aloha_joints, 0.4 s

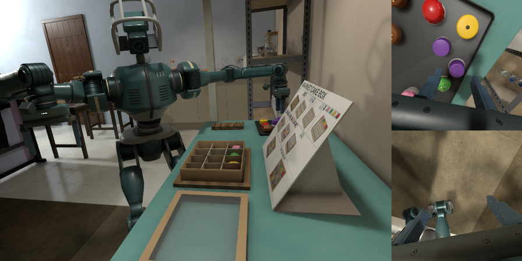R joints 121 71 -108 112 -77 96 -139, 397 -338 163, 0 0 -100, -1 -100 0, 110. L joints 93 119 -90 91 88 -93 -138, 170 671 75, 0 1 -100, -94 34 0, 54. Torso joints 261. Base. Camera 1153 -169 373, -90 32 -29, 36 93 -9
[1.631, 2.082, -1.573, 1.586, 1.536, -1.618, -2.411, 0.49, 2.104, 1.234, -1.885, 1.949, -1.342, 1.683, -2.432, 1.00, 0.261, 0.000, 0.000, 0.000]

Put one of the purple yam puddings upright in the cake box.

[1.625, 2.079, -1.667, 1.577, 1.535, -1.523, -2.405, 0.45, 2.104, 1.234, -1.885, 1.949, -1.342, 1.683, -2.432, 1.00, 0.261, 0.000, 0.000, 0.000]
